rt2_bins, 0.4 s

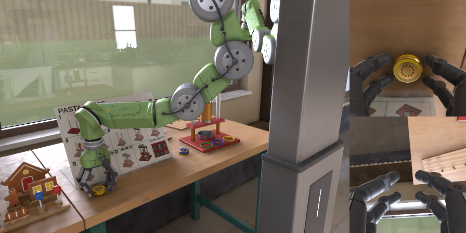R 535 -512 384, 24 -3 -97, 9 100 0, 22, tips 18 -19 146, 18 19 147, -18 19 147, -18 -19 147. L 342 454 19, 0 0 -100, 2 100 0, 48, tips 19 32 147, 18 -32 147, -18 -32 146, -18 32 146. Base. Camera -466 766 509, 75 -60 -28, -63 -78 -2

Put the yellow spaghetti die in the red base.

0 128 128 128 128 128 128 209 128 128 128 128 128 128 128 128 128 128 128 128 128 127 128 128 128 128 172 128 123 128 128 133 128 128 132 128 128 124 129 128 128 128
